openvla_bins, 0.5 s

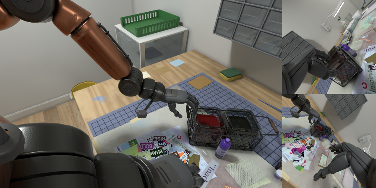R 34 155 258, 4 74 67, 86 -36 35, 81, tips 13 -10 103, 18 89 104, 3 90 105, -11 90 102. L 153 66 535, 50 68 53, -85 30 42, 34, tips 13 -16 105, 18 -62 105, 4 -62 105, -10 -63 102. Camera 536, -4 -74 -67

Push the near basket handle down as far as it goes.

128 128 128 128 128 128 255 128 128 128 128 128 128 128 128 128 128 128 128 100 138 142 128 128 128 109 128 128 128 128 128 128 128 128 128 128 128 128
